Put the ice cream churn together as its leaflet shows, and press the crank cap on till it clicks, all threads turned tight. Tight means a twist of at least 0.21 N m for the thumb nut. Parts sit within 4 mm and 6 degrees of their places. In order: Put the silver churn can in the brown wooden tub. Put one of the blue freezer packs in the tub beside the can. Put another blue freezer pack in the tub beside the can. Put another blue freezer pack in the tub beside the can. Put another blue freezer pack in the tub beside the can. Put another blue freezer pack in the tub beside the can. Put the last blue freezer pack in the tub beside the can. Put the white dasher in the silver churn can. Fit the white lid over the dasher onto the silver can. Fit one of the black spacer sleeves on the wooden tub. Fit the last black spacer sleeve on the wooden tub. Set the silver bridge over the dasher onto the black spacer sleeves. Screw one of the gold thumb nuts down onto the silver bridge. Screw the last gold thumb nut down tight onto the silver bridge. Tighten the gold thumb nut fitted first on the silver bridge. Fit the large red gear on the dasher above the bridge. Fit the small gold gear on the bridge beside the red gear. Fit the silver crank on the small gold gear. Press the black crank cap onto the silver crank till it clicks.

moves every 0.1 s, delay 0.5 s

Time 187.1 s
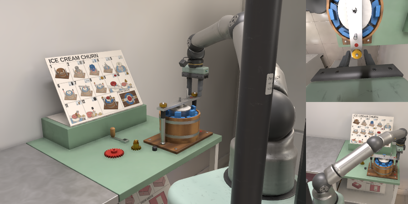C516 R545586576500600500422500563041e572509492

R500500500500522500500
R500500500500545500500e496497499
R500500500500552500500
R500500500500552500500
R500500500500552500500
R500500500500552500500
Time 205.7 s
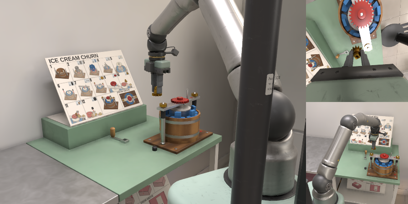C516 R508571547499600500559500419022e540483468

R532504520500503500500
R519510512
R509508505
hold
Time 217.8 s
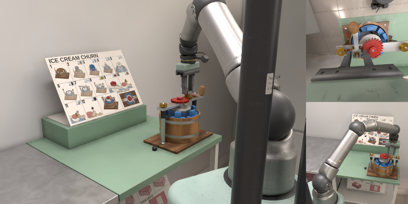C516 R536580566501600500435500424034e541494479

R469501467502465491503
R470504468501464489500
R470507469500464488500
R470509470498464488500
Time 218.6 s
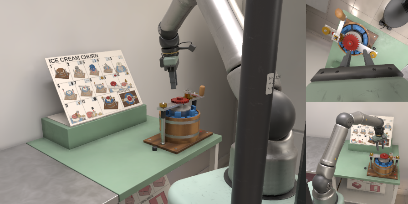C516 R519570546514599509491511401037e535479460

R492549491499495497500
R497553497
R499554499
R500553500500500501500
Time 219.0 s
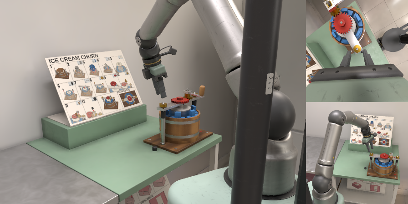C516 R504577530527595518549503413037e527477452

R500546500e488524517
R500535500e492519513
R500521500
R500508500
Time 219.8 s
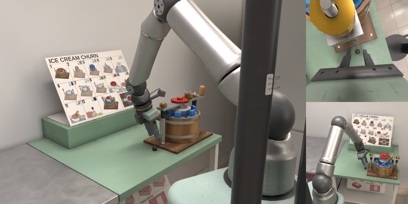C516 R501616527529594519556500417037e513494463

R501520499
R501521500
R500516500
R500509500
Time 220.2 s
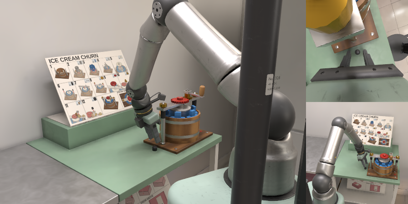C516 R501618527528594519556500417037e513495463

R500503500
hold
R500500500500500500471
hold
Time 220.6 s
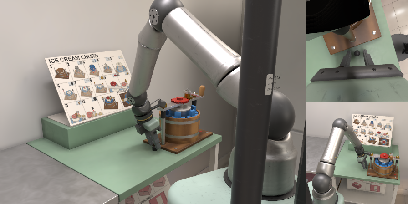C516 R502626527528594519556500417037e510499465

hold
hold
hold
hold
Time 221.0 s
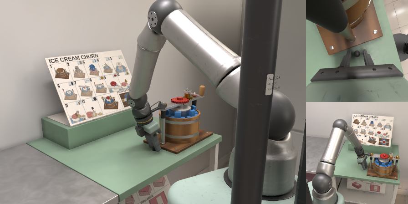C516 R501627527528594519556500417023e510500466

R500488500
R500474500
R500461500
R500453500
R500448500
R500446500
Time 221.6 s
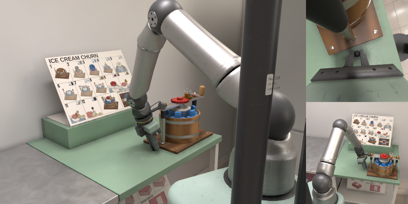C516 R501625527528594519556500417019e510499465

R500447500e520475484
R501448501
R507449507
R512452513
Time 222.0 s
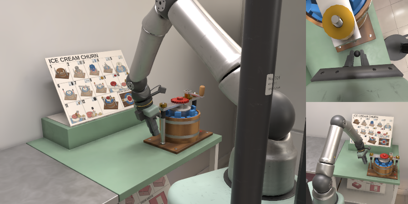C516 R501605527528594519556500417019e517487458

R520459522
R526466529
R531475534
R534483537
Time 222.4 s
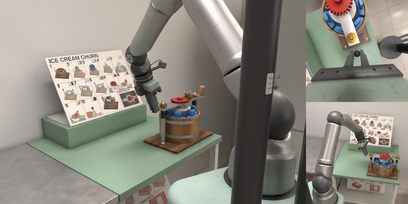C516 R502584527528594519556500417019e524479453

R536490538
R537495539
R536502538
R533507536
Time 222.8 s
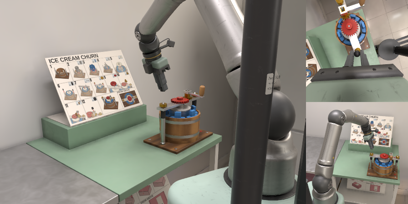C516 R511567538528594519556500417019e531475452

R525510527
R516512517
R507508508
hold
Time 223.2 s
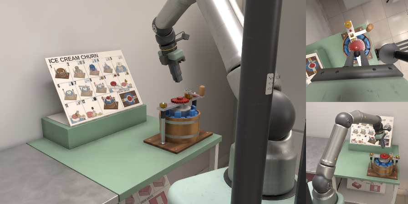C516 R529564557528594519556500417019e537481464

hold
hold
R500507501
R501513501
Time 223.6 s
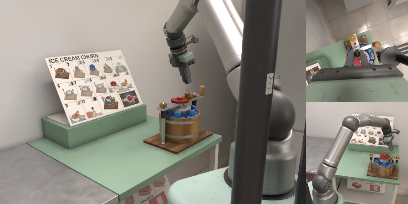C516 R537568566528594519556500417019e539486471

R501513501
R501509500
R500507499
R500507500
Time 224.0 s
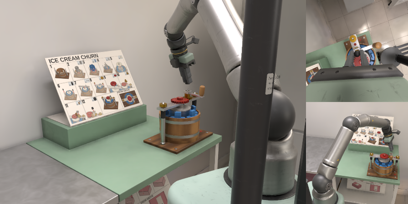C516 R537568566528594519556500417019e539486470

R500507500
R500507500
R500506500
R500508500
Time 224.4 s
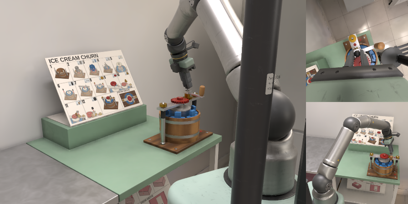C516 R537573566528594519556500417019e538487472

R500509500
hold
R500505500
R500502500
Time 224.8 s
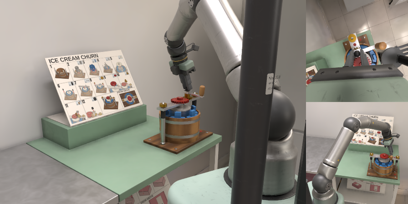C516 R537575566528594520556500417019e538488472

R500499500
R500497500
hold
hold
R500496500500500500510
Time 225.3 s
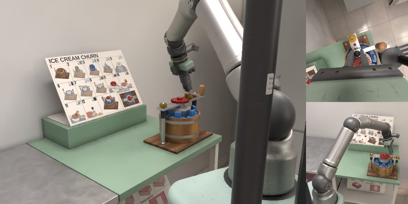C516 R537576566529594520556500417019e538488472

R500496499500500500509
hold
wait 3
R499500499
hold
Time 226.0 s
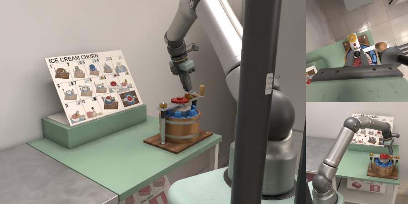C516 R537576566528594519556500417019e538488472

hold
hold
R500495500e505499500
R500485500
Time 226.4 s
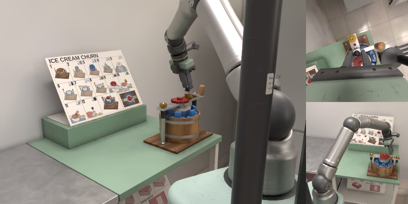C516 R537574566528594519556500417028e538487472

R501474499500500500510
R500465496
R502460490500500500513
R504459480
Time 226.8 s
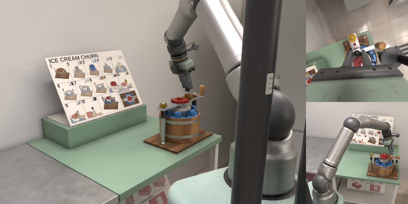C516 R537574566528594519556500417028e538488472

R504464469500500500513
R506473461
R506483463500500500506
R505491471
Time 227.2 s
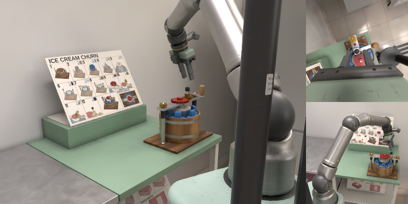C516 R537559564528594519556500417051e541482467

R503497482
R501499492
hold
hold
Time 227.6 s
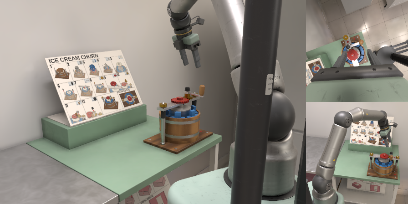C516 R540547551528594520556501417070e544473456

hold
hold
hold
hold
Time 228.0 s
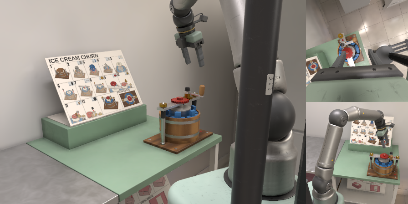C516 R541546544528594520556500417070e547468448

hold
hold
hold
hold
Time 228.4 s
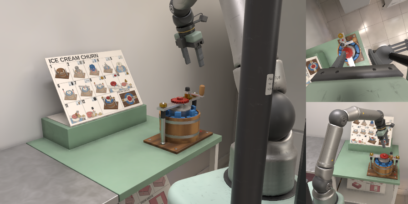C516 R541546544528594519556500417070e546468448

hold
hold
hold
hold
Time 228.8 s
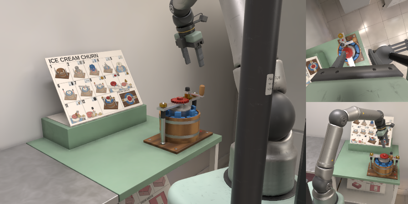C516 R541546544528594519556500417070e546468448

done
